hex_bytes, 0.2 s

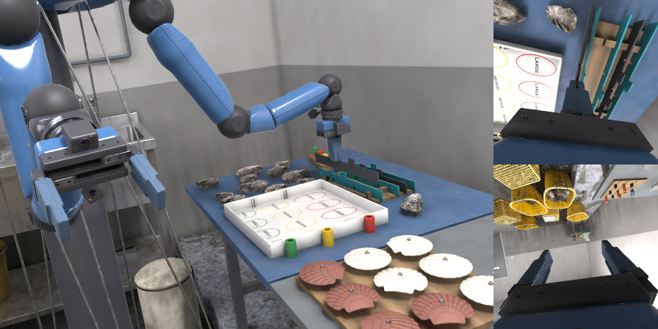R -166 155 456, 50 43 -75, 83 0 56, 94. L 233 389 1384, 1 100 0, 92 -1 40, 3. Base. Camera 501, -3 26 96, 99 13 0

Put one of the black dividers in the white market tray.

80080080080080080000074959181D7FD7ED812FF1800800800
